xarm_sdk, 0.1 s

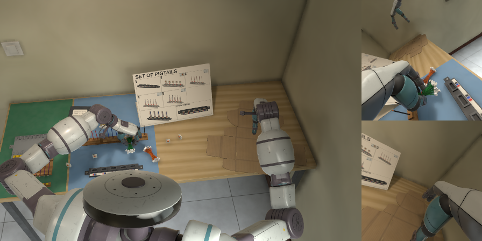R 870 -278 1055, 9 1 -100, 99 8 9, 119, tips 21 -14 152, 30 130 154, 6 130 154. L 667 303 891, 0 0 -100, -42 91 0, 15, tips 21 -40 153, 30 -74 154, 7 -76 154. Base. Camera -302 -231 2403, 61 17 -78, 28 -96 1
right.set_servo_cartesian([870.3, -278.5, 1055.3, 174.8, 0.0, 94.4])
right.set_gripper_position(850)
right.move_thumb(21.4, -13.7, 151.9)
right.move_index(29.9, 129.7, 153.6)
right.move_middle(5.8, 130.4, 154.5)
left.set_servo_cartesian([667.0, 302.8, 890.8, 179.9, 0.2, -154.9])
left.set_gripper_position(105)
left.move_thumb(20.9, -39.6, 152.9)
left.move_index(30.2, -73.5, 154.0)
left.move_middle(6.7, -75.9, 154.2)
base.move(0.0, 0.0, 0.0)

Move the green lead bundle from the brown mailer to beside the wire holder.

right.set_servo_cartesian([870.6, -278.5, 1055.3, 174.8, 0.0, 94.4])
right.move_thumb(21.2, -13.5, 151.9)
right.move_index(30.0, 129.5, 153.6)
right.move_middle(5.7, 130.2, 154.5)
left.set_servo_cartesian([652.2, 348.4, 875.5, 179.6, -0.3, -156.0])
left.set_gripper_position(3)
left.move_thumb(24.8, -69.4, 141.8)
left.move_index(29.5, -56.7, 147.4)
left.move_middle(6.8, -64.2, 149.3)
base.move(0.2, -0.1, 0.0)
